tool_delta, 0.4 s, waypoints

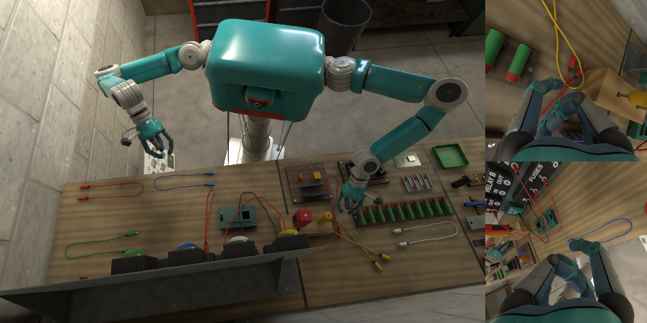R -253 750 374, 35 79 -50, -22 59 78, 0, tips 0 22 80, 15 0 123, 0 -7 98, -15 0 123. L 401 931 224, -11 80 -59, -14 -60 -79, 0, tips 0 -22 80, 15 0 123, 0 8 98, -15 0 123. Base. Camera 1860, 1 91 42, 100 -1 0

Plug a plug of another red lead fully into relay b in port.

R501501501500499500500t500501505i500500500m500490489r501500500 L505503528500500500500t500499505i500500500m500509489r500500500 B500500500
